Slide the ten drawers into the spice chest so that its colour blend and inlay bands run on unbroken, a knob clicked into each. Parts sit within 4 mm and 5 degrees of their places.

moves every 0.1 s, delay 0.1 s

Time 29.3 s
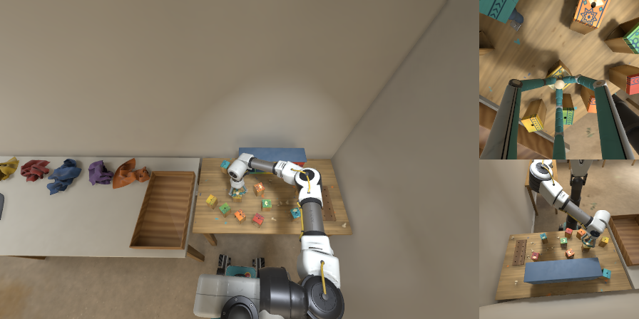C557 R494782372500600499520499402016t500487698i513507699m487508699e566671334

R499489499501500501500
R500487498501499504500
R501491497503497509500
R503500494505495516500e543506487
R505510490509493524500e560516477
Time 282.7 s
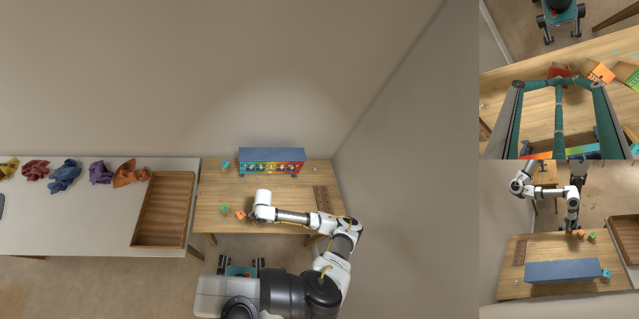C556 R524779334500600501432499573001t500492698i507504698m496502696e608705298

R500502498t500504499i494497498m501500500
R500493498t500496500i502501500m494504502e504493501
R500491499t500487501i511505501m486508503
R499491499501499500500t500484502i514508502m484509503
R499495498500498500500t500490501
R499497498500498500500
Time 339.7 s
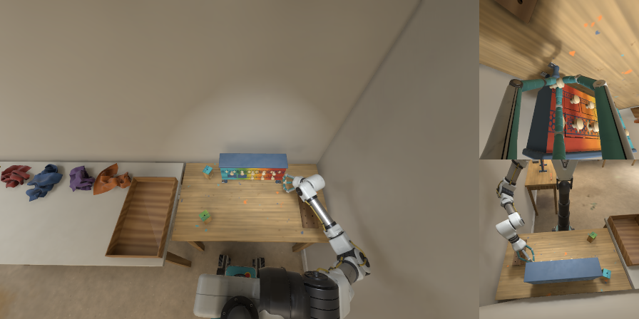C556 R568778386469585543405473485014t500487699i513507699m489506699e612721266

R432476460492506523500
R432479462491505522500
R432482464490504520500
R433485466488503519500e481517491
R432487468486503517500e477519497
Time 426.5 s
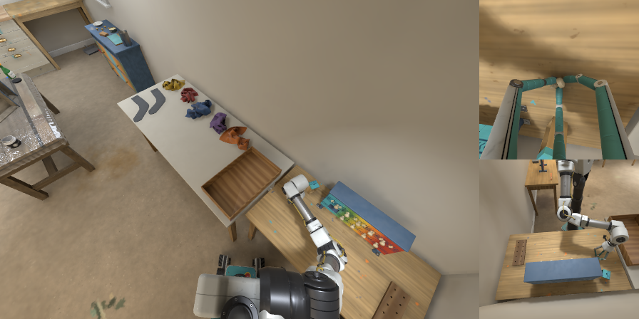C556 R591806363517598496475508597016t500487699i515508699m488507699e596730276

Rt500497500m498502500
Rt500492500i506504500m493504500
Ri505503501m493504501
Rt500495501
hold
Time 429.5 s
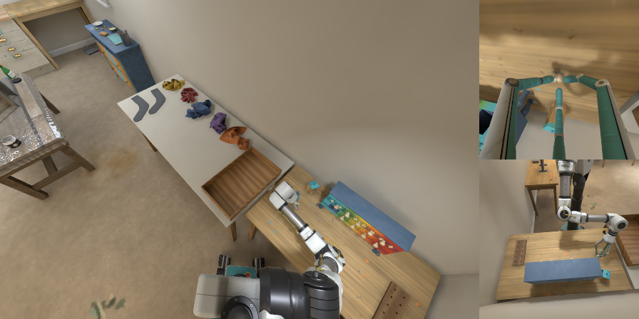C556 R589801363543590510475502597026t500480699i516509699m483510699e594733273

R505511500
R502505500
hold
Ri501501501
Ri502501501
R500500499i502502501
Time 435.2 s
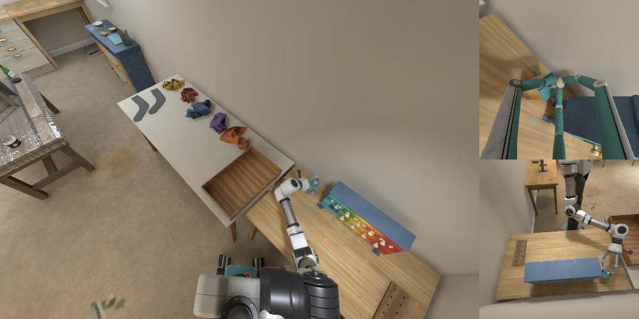C556 R621779388575556535563454437015t500487699i513507699m488507698e571743273

R501501499504503502500
R501502499
R502502500
R502501501i490496496
R502501501
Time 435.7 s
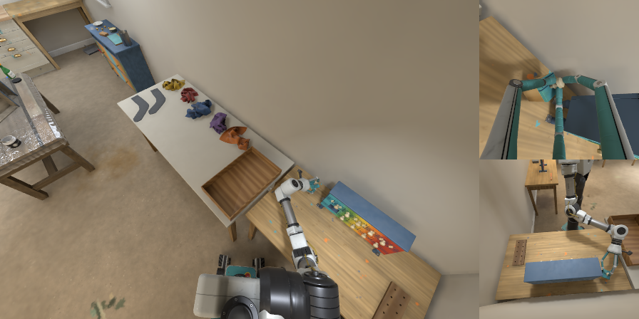C556 R622780389575556535562458433015t500487699i513507699m488507698e570743273

R502501500
R500501499501500498500
R498501498503500495500
R495502498504499491500
R495502497505499488500
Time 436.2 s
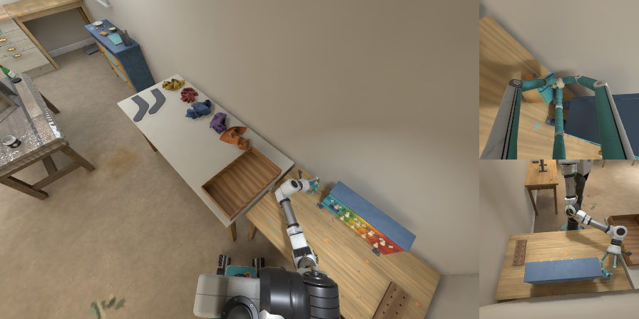C556 R623781389577553536560457433015t500487698i512508699m488507698e570743273

R495503497506500486500
R494503497507500486500
R494504498506500488500i491494497
R496503498
R498502498
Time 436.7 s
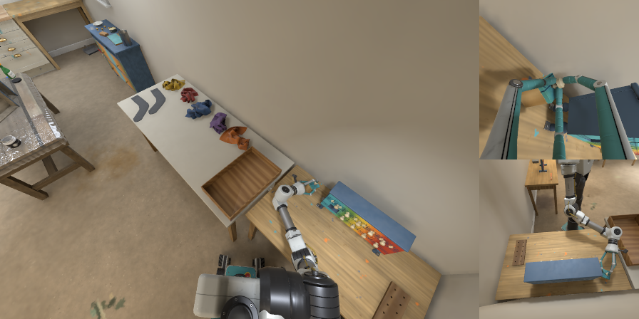C556 R621782388585535540552452429015t500487699i512507699m488507698e570744271

hold
R499500499
hold
Ri492495497m505501499
R499499499
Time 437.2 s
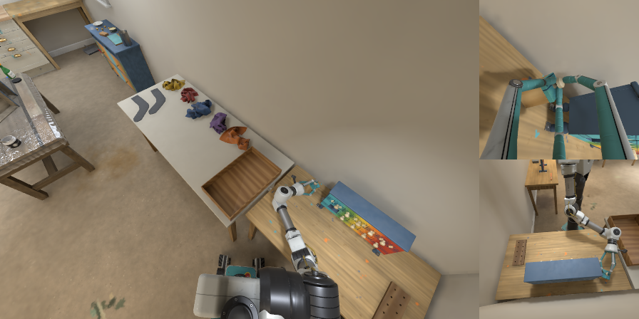C556 R621783388586533540552452429015t500487699i513507699m488507698e569744272

hold
R498499499
R497499499e504498501
hold
hold
hold
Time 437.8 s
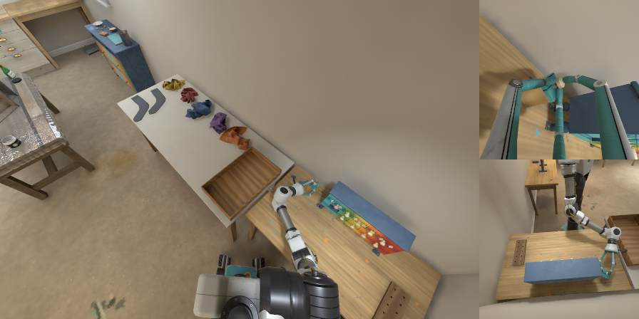C556 R621783388586533540552452429015t500487699i513507699m488508698e570743272

hold
Rt500501500i496498499m502500500
Rt500501500i500500501m501500500
Rt500499500i501500500m499501500
Rt500498500i501500500m498501500
Rt500497500i501501499
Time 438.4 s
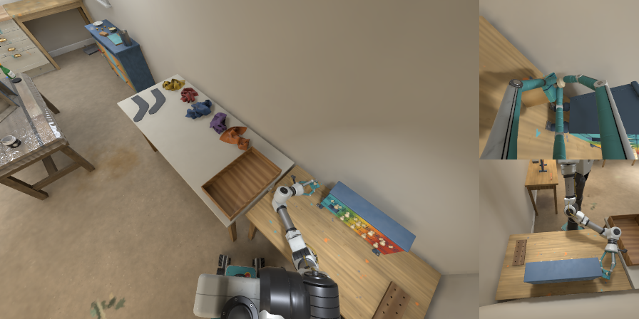C556 R621783388586533540552452429018t500486699i515508699m487508699e570743272

Rt500497500i502501500m497502500
Rt500493500i505503500m494503500
R499498499t500493500m492503500
Rt500493501m492503501
Rt500494501m493502501
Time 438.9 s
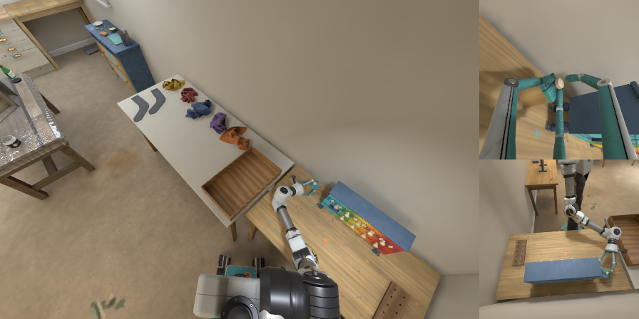C556 R621783389586533540552452429031t500479698i520511699m482512698e570743272

Rm494501501
Rt500495501m495500501
Ri501500500
R499500499t500496501m496499501
R499499499t500499500i499500500m499498500
Rt500504499i493496498m506495498
R498498498t500508498i489494497m510493497
R497497497t500507498
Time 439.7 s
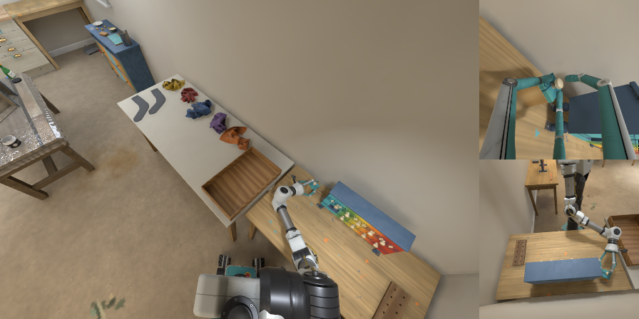C556 R621782388586533540552452429028t500479698i516509698m482511698e570743272

R494495496500499500500t500495501i507504502m496502502
R491494495498498500500t500492502i510506503m493504503
R490491494494495501500t500494502
R491487493488490501500t500499501
R495483494480482502500i500500499
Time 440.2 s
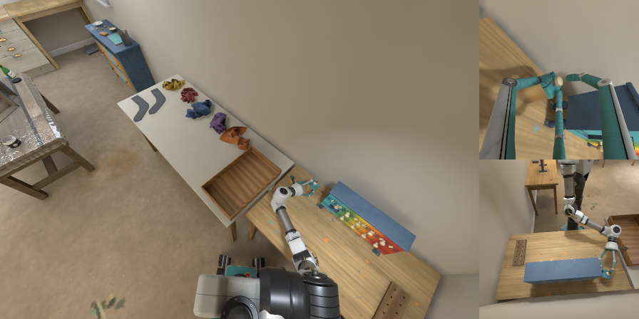C556 R618781387584536542555450433036t500475700i521512700m479512700e570744269

R500480495473473502500i499500500e538494475
R504478497468466500500e553486476
R506478498466460498500e564476480
R507479499465456495500e571466486
R506481499465454493500e574456493
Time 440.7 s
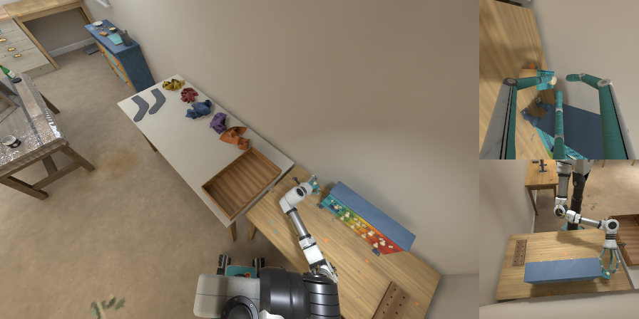C556 R618774387562557554573432488035t500476700i520512700m479512700e587741260

R506484500466452492500
R506486501466452491500
R506490503466451491500
R506493504466452490500
R506496504466452492500
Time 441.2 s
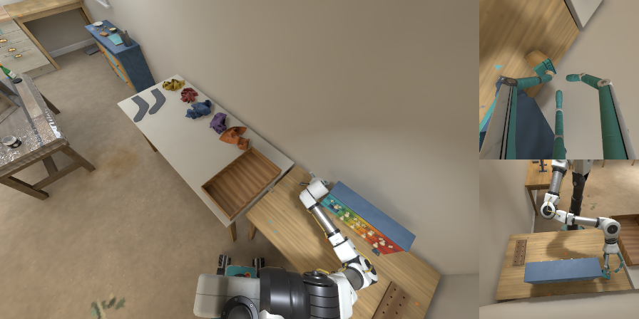C556 R618770388532579552542439567035t500476700i520512700m479512700e615720261

R505498505466452493500
R505501505467452496500
R505504507468453499500
R504505507470457502500
R502504506474463505500
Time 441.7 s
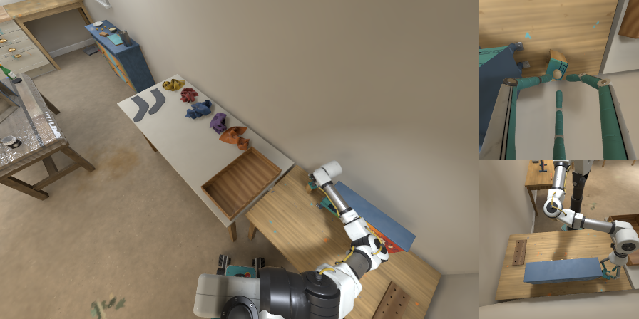C556 R620773388511597523478480596035t500476700i520512700m479512700e621703278

R501503504480471505500
R501502502487479504500
R500501500493487503500
hold
R499499499
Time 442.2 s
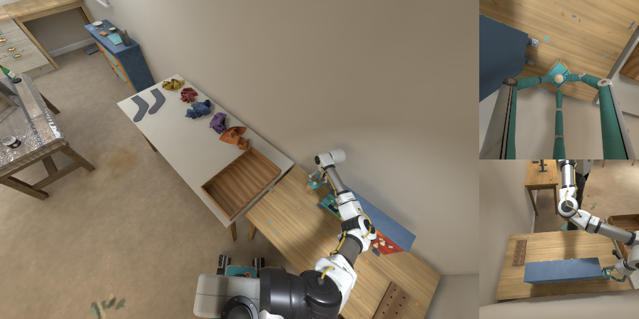C557 R621775388500600501446499584035t500476700i520512700m479512700e614697295

hold
hold
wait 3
Rt500506500i495497500m506497500
R499499499t500512500i490494500m510494500
R499500498t500513500i489493500m511493500
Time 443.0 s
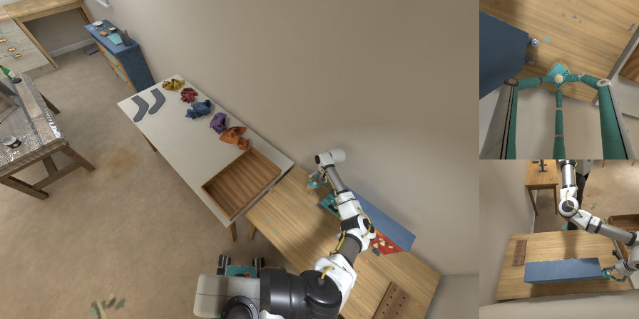C557 R621775388500600501445499584028t500480700i517511700m482510700e614697295

R499501498t500506498i493495497m507496497
R499502498t500519492i477486489m524486489
R499502499t500504499i495497499m505497499
R499502499t500514495i482490492m518490492
R499502499t500508498i489494496m511494496
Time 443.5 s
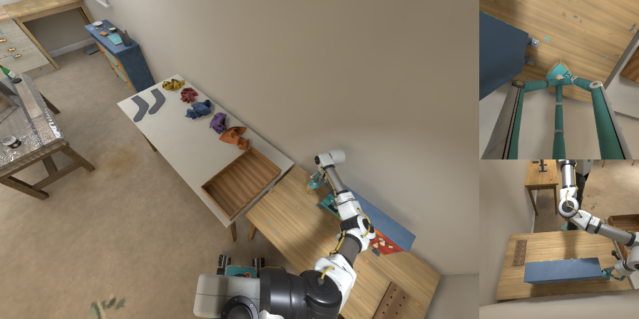C557 R621776388500600501445499584000t500493698i505502697m495502698e613698295

R499504499t500497502i503503502m497502502
R499506499t500498501i500500501m500500501
R499507499t500498501i503502501m497502501
R499507499i502501501
R499508498i502502501m498502501
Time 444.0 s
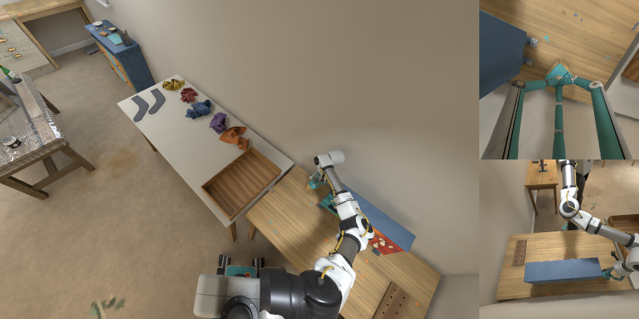C557 R621779389500600501445499584002t500492699i506503698m493504699e613699296

R499510498i502502502
R499512498499500500500i501502501m501500500
R499513498t500505498i495498499m507496497
Rt500506498i494497498m509495496
R499512498i494497499
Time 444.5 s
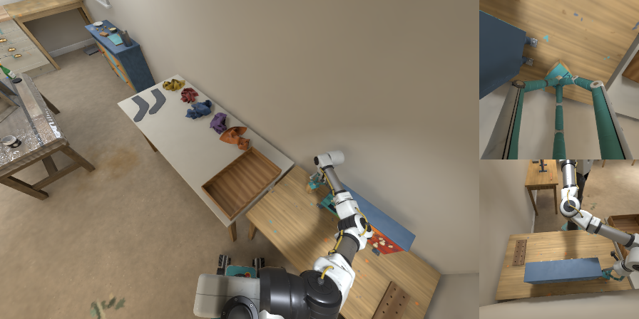C556 R622779390500600501446499584004t500492698i506503697m492505699e613699298

hold
hold
R499501498t500504499i496498500m506496498
R499492498t500496500i503502501m499500499
R499490497501500500500t500487501i511507502m490506501
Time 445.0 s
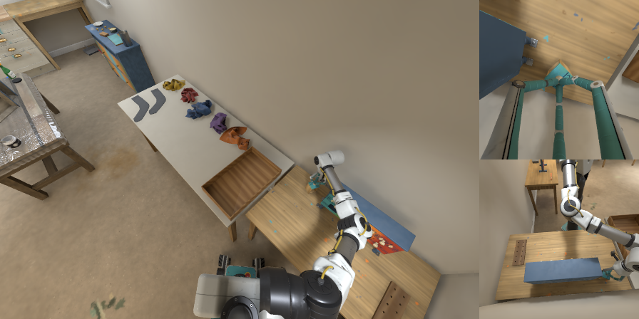C556 R622779390500600501445500584002t500493698i506503697m493504698e613699298

R499491496503500501500t500484501i514509502m486508501
R499493495505500501500t500490501
R499496496505500502500
R499498497505500502500
R499498497505500502500i501500500
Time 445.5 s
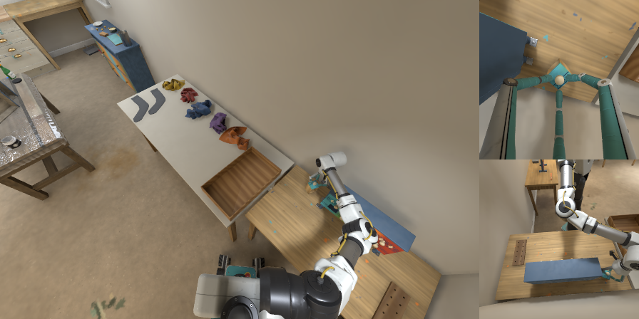C556 R621777388498600505445495584034t500476699i520512699m480512699e615699292

R499500496505500501500
R499501497505500501500
R499504498504500501500
R499508499
R498510500501500501500
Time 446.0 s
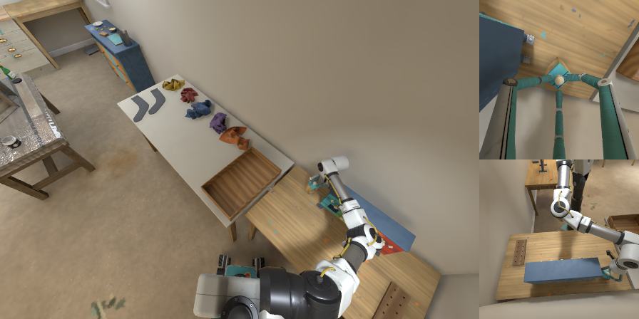C556 R621778388497599512446488583035t500476700i521512699m479512699e618700287

R498511500
R498507500
hold
hold
hold
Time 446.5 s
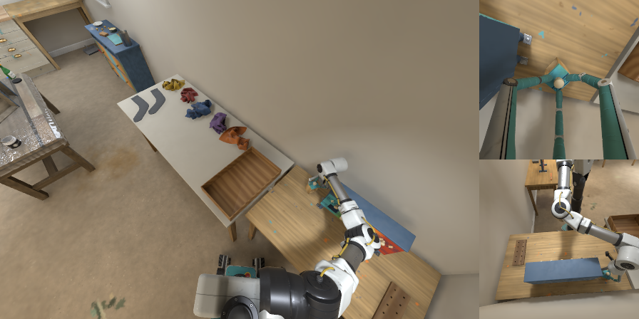C557 R621782388496599512446487583035t500476700i521512699m479512699e617701287

Rt500506500i495497500m504497500
Rt500511500i490495500m509495500
Rt500511500i490494500m510494500
Rt500503499i497498499m503498499
Rt500509496i488493495m511493495
Rt500517493i479488490m521488490
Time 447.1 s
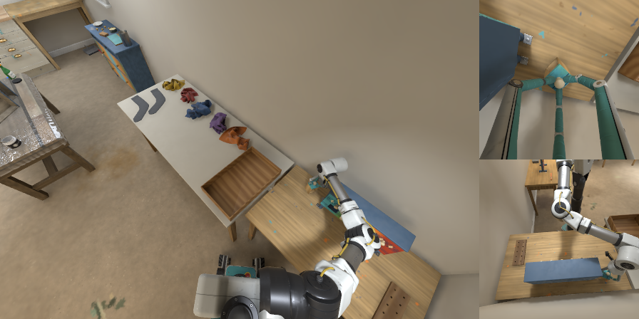C556 R621782388496599512446487583019t500485700i514508700m485508699e617701287

Rt500520492i475486488m525486489
Rt500518493
hold
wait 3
R499496499
R499493499
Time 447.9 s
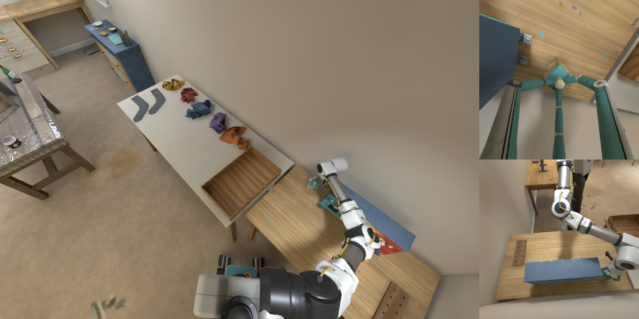C557 R621782388496599512446487583016t500487698i513508699m486508699e617701287

R499489500502500499500
R498487501504498498500
R496493504508495494500
R494502508514492490500
R491513509521487486500
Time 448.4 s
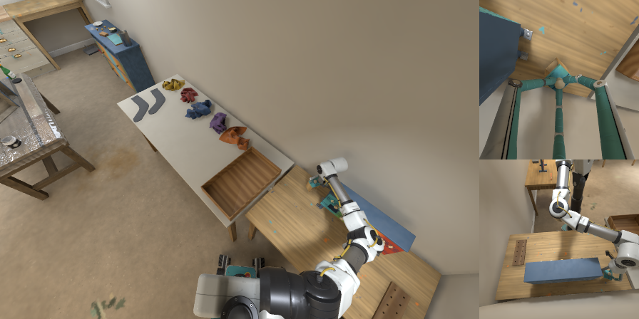C557 R621779390499598518442485580016t500487698i513508699m486508699e619701285

R487520508527482482500
R481518502531478479500
R476514493531476477500t500515495m526487488
R470508482530474476500t500514496i479483490m529488487
R468499473528473474500i482481491
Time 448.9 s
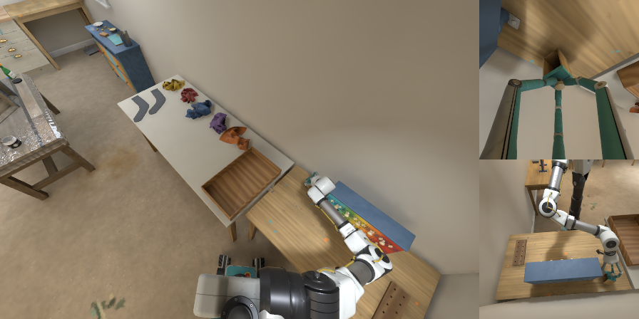C556 R616783395515580557418478552016t500488697i508510696m482506700e623707269

R468487462525473471500i484484493m532492487
R467477452522474468500i480487492m532490487
R467476444518475465500i475491491m527487488
R469478438514476462500i471494489m522483489e509485447
R472483435509478459500i470495489m520481490
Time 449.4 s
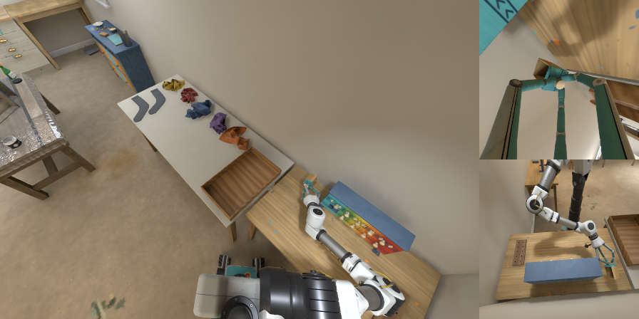C556 R603775379517550585401510513015t500488698i515503699m491512698e625710242

R477488433505480457500
R482496434501484455500i470495489m521482489
R490503436498487454500
R499509439495492454500
R508514442492497453500i476491490m528487488
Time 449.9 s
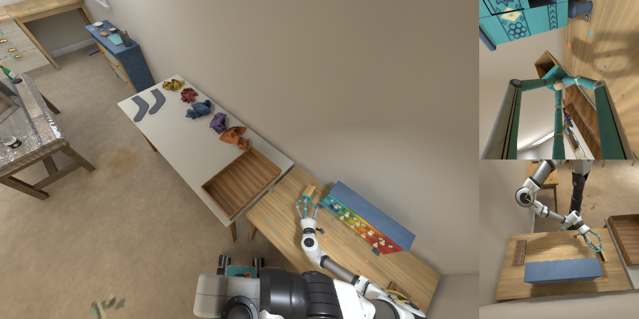C556 R596772351521535591428568490015t500489698i510508698m483506699e629701228

R515516445491502453500i480489491m530490488
R522516448491506453500i481488491m531491487
R527514453492510455500
R529511460494513459500
R526507469496513465500i479488491m531491488
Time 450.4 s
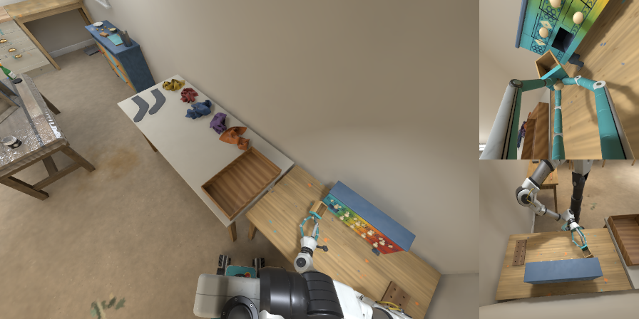C556 R606778329547524585486597480015t500489698i509508698m484507699e625705221

R522503480497512473500
R517500490499509482500
R512499498t499513495i477489490m531487486
R507499501500503496500
hold
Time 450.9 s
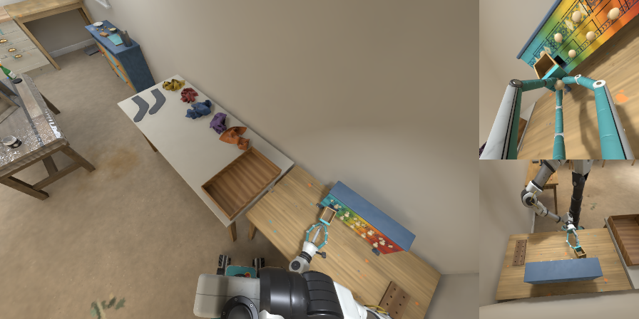C556 R616779321563509577514596478015t500489698i512507698m486509699e618714218

Rt499513496i475491490m529488488
hold
hold
hold
hold
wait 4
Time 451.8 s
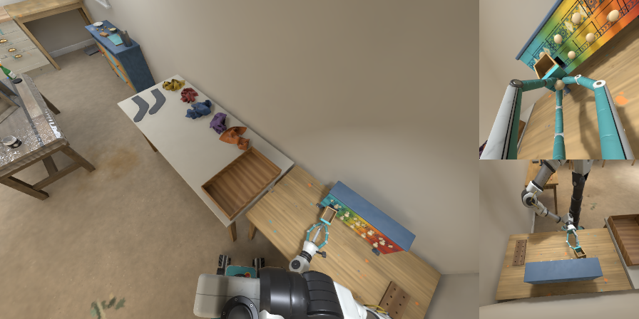C556 R616779322564508576515596477015t500489698i511507698m486509699e617715218

Rt499512495m529488487
R499499500
hold
Rt499512496
R499499501
hold
R499499500
Rt499511497i475492490m530488487
R499499499499500500500
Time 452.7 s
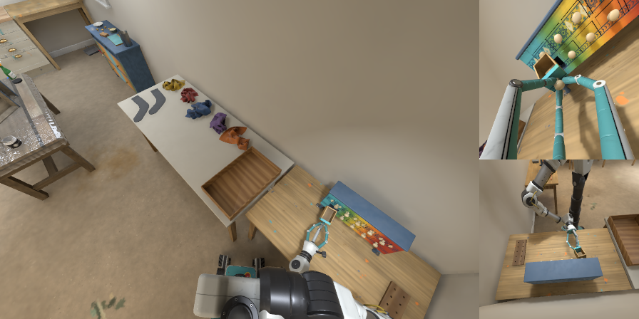C556 R617779322564508576515596477015t500489698i511507698m486509698e617715218

R498498500497500502500
R498497500495501504500
R498495500492503505500
R497494500489504506500
R497494500488504507500
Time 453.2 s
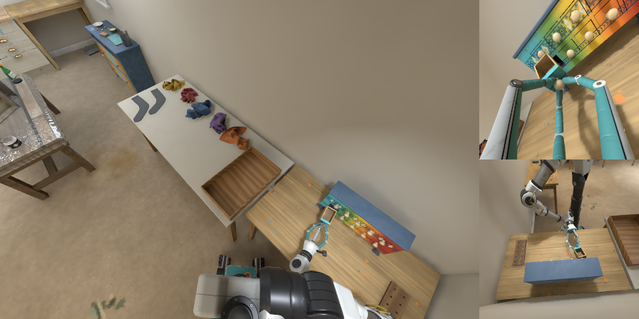C556 R616779322564515575511595472015t500488698i511508699m486509698e619713218

R498494501487504508500e513484504
R499494502488504508500
R500494504488504508500
R501494505488504508500
R501495505489503507500
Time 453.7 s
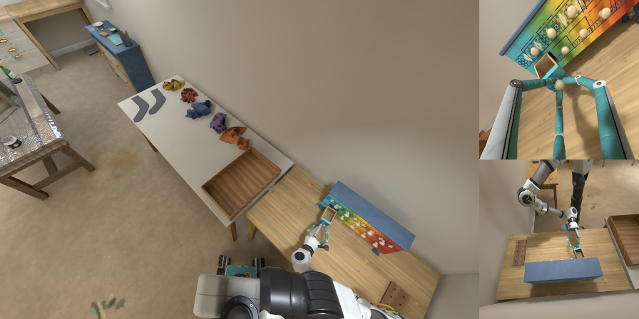C556 R616778322566536566498589454015t500488698i511508699m486509698e623708219

R501495504491502506500
R500497502494501504500
R499497501497501502500
Rt499511496m531488486
hold
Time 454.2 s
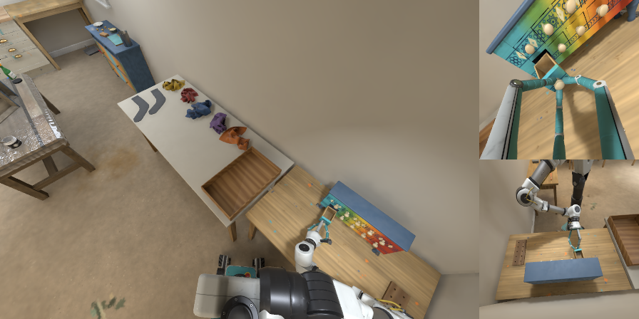C556 R617778323564549559489582444015t500488698i511508699m486509698e625705221

Rt499511496m530488487
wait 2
Rt499511496m529488487
Rt499511496
Rt499511496
Rt499511496
Rt499511496
R500499500t499511496
R501499501502500500500t499511497
R503500502504500500500t499511497i475492490
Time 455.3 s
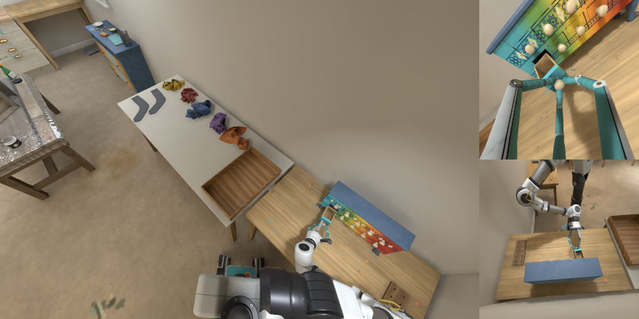C556 R617778323564549559489582444015t500488698i511508699m486509698e625705221

R504499504t499511496
R504499505t499511496
R504498505t499511496
R504499504t499511496
R504499502t499511496
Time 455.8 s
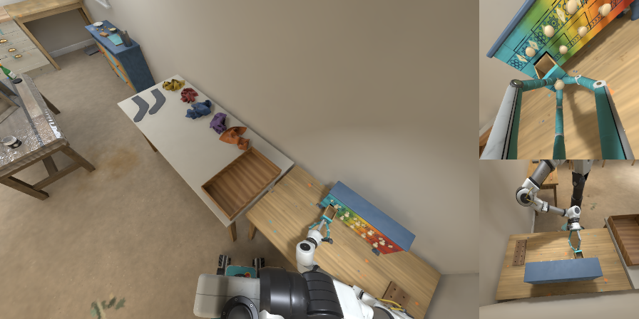C556 R619778325564547560489584447015t500488698i511508699m486509698e626705221

R503499500t499511496
R504499500t499510496
R505499502t499510496
R505499505500502500500t499510497
R505499508500503500500t499510497
